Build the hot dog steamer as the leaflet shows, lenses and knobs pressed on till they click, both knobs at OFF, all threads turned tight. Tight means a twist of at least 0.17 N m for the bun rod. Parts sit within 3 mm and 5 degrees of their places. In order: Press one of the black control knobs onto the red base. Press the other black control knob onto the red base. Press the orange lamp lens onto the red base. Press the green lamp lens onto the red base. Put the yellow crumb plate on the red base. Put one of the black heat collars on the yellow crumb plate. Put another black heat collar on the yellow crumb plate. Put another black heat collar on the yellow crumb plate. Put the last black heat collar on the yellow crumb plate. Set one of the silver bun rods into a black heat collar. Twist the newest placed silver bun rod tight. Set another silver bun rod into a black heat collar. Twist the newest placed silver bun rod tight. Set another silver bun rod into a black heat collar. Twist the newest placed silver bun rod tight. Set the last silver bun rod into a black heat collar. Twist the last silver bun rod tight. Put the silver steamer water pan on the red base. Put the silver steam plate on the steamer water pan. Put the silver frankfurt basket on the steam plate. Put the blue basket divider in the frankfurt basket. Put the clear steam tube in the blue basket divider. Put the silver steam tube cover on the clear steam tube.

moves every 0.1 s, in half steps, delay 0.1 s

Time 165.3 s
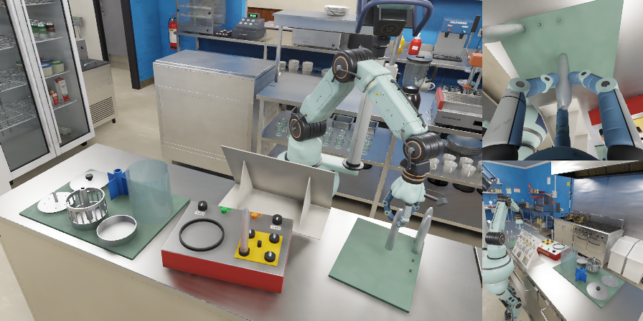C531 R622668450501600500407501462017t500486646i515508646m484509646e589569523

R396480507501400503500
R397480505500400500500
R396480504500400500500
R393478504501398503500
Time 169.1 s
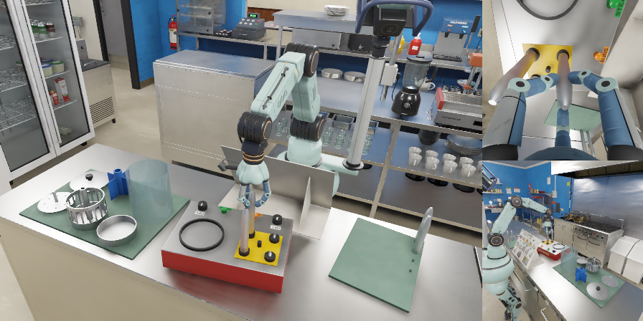C531 R511659455501600501566499575017t500486645i516508646m485510646e549568528

R500504500501594498500
R500504500500612500500
R500504500500616500500
R500504500500620500500
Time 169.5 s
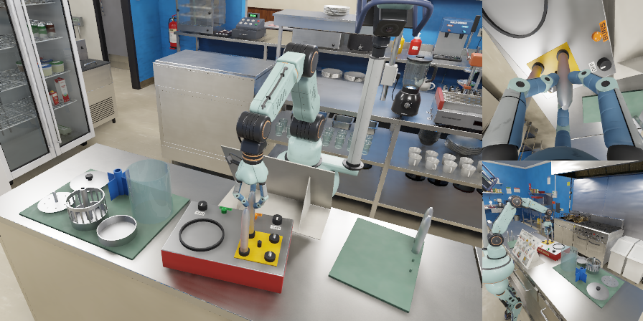C531 R511659455501600500598499522017t500486645i516508646m485510646e549568528

R502504501500616500500i474489484m524485484
R502504501500618500500
R502504501501618498500i473488483
R501504498501618498500
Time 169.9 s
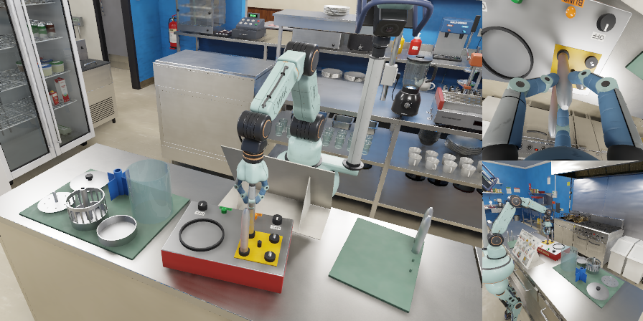C531 R511659456501600499579499439017t500486645i516508646m485510646e550567529

R501504498500620500500
R503502499500618500500
R501502498500618500500
R501502498500618500500
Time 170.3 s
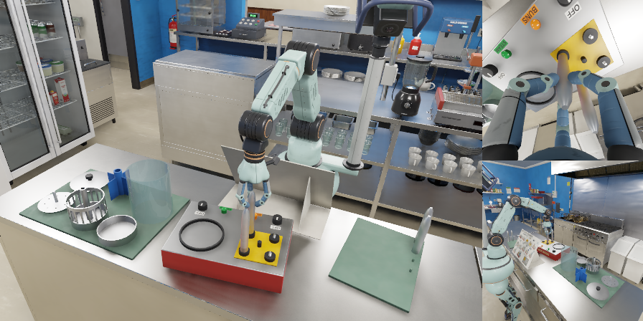C531 R512659456500600498505498400017t500486645i515508646m484509646e550567529

R501502498500620500500
R501502498500618500500
R501502498500616500500
R501502498500618500500
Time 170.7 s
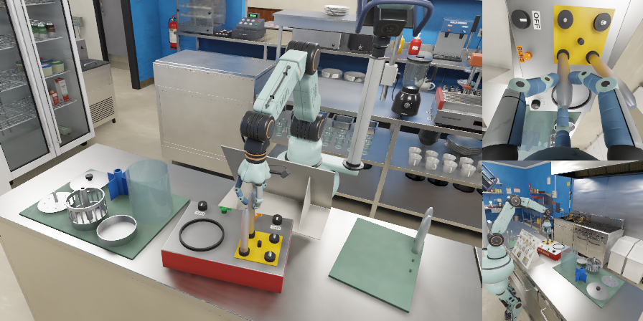C531 R512659456499600499427498432017t500486645i515508646m484509646e551567529

R499502497500620500500
R499502497500618500500
R499502497500616500500
R499502497500618500500
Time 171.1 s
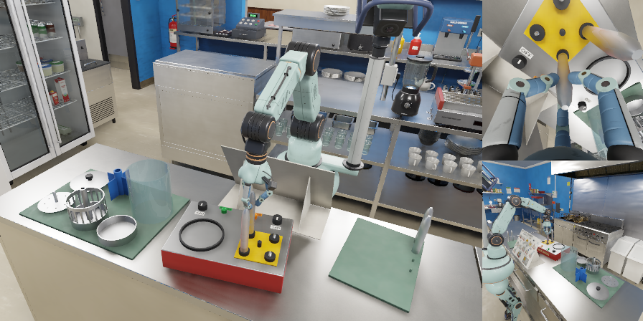C531 R512659455498600500401498512017t500486645i515508646m484509646e550567529

R498502499500618500500
R498502499500618500500
R498502499500618500500
R498502499500616500500
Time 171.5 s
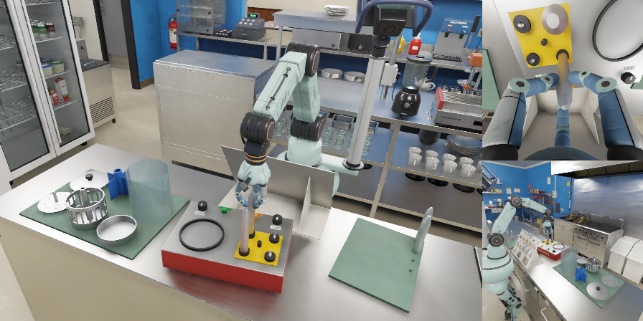C531 R512659455499600501445498584017t500486645i515509646m484509646e550568528

R498502499500604500500
R500502500500584500500
R500502500500550500500
hold
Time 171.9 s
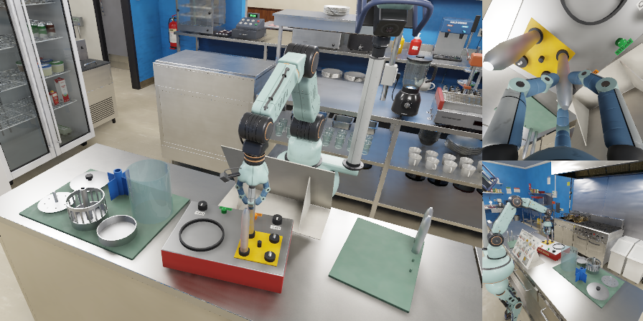C531 R511659455500600502518498598017t500486645i515509646m485509646e549568527

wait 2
Rt500509496i485494493m513492493
Rt500499500i499500500m501500500
R503500499t500498500i502501500m498501500
Rt500496500i503502500m497502500
Rt500496500i503502500m497502500
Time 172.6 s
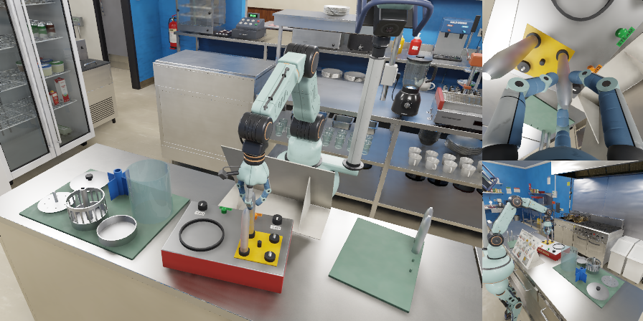C531 R511659455500600502526498597021t500484646i517509646m483510646e549568527

hold
R500500500m499500500
Rt500497500
Rm499500500
Rt500497500
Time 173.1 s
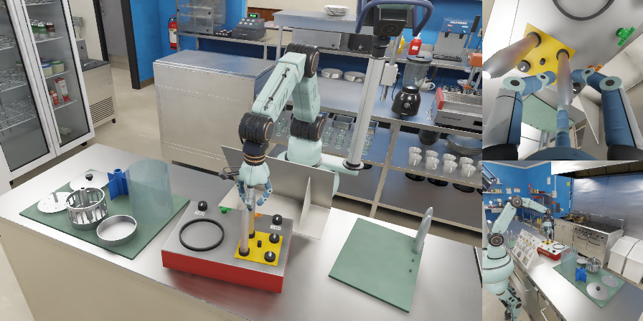C531 R512659455500600502525498597028t500479646i520511646m480512646e549568527

R500500500500482500500
R500502500500450500500
R502502501498418499500i501501500
R502500501498400499500
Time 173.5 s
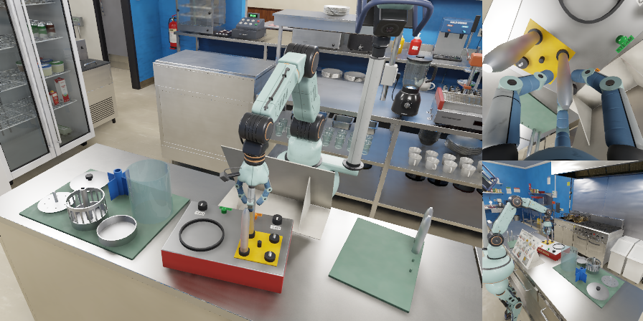C531 R512659455500600502508498600031t500476646i520511646m480512646e549568527

R502500501498386499500
R502500501500384500500
R501500503500384500500
R499500502498384499500
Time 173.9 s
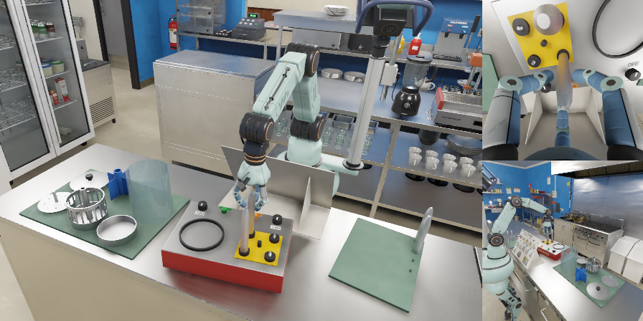C531 R512660455500600501434499575032t500476646i521512646m480512646e550568528

R499500502498384499500
R499500502500384500500
R499500502500384500500
R500500500500384500500
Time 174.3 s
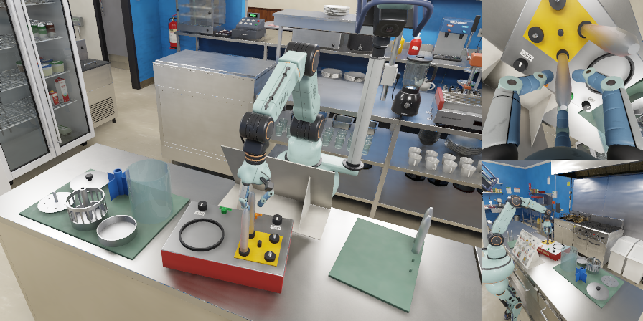C531 R512659455499600500400499497032t500476646i521512646m479512646e550567528

R500500500501384498500
R498500499501382498500
R498500499500382500500
R500500500500382500500
